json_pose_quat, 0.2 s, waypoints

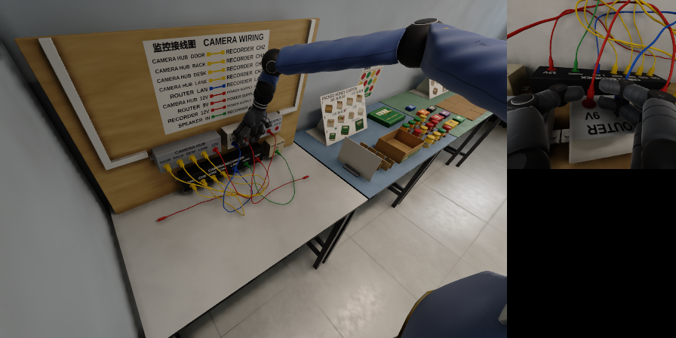R 893 -390 215, 13 19 -97, 7 98 20, 20, tips 0 -23 159, 15 20 160, -15 20 160. Base. Camera 288 185 822, 51 -53 -68, -68 -73 6
{"arm": {"position": [0.893, -0.390, 0.215], "rotation": [0.063, 0.040, 0.992, 0.100], "gripper": 0.020, "thumb": [0.000, -0.023, 0.159], "index": [0.015, 0.020, 0.160], "middle": [-0.015, 0.020, 0.160]}, "base": [0.000, 0.000, 0.000]}

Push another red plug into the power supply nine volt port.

{"arm": {"gripper": 0.025, "thumb": [0.000, -0.024, 0.159], "index": [0.015, 0.022, 0.160], "middle": [-0.015, 0.023, 0.160]}}
